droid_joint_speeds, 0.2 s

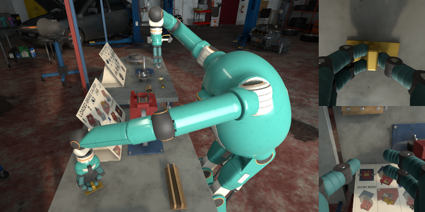R joints 132 89 -71 121 125 -104 -24, 357 -241 374, 0 0 -100, 0 100 0, 30, tips 0 -24 146, 12 22 146, -12 22 146. L joints 101 36 -94 36 -75 72 -132, 670 224 21, 0 0 -100, -88 -47 0, 9, tips 0 14 145, 12 -12 146, -12 -12 146. Torso joints 417. Base. Camera 457 784 686, -10 -86 -49, -99 11 -1

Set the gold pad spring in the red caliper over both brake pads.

[0.00, 0.00, 0.00, 0.00, 0.00, 0.00, 0.00, 0.76, 0.000, 0.000, 0.000, 0.000, 0.000, 0.000, 0.000, 0.000, 0.000, 0.04, 0.05, 0.00, 0.08, 0.00, 0.03, 0.04, 1.00, 0.000, 0.000, 0.000, 0.000, 0.000, 0.000, 0.000, 0.000, 0.000, 0.000, 0.000, 0.000, 0.00]
